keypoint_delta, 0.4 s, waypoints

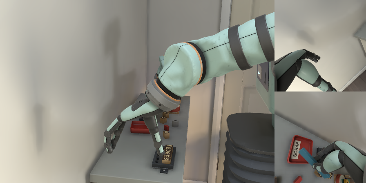R 75 419 1183, 19 98 -3, -72 16 68, 3, tips 13 29 104, 20 45 105, 6 45 106. L -2 280 549, 0 100 0, 98 0 -20, 81, tips 13 10 103, 18 -89 104, 3 -90 105. Base. Camera 513, 0 28 96, 100 0 0

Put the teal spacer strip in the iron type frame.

R490508388512496502514498488t502511496i498494498m499494496 L500500500500500499500500499 B500500500
